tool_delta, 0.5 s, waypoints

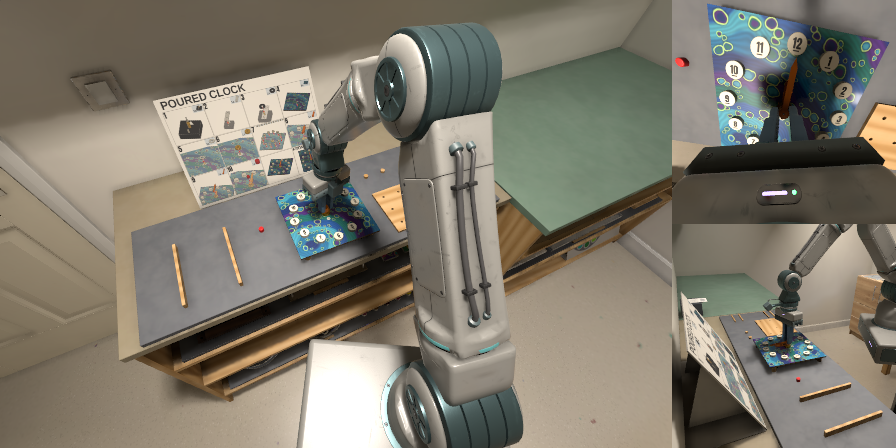R -27 620 520, -5 100 -1, 78 5 62, 14. Base. Camera 697, 0 80 59, 100 0 0

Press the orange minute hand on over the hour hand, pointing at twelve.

R500500503500500500510 B500500500
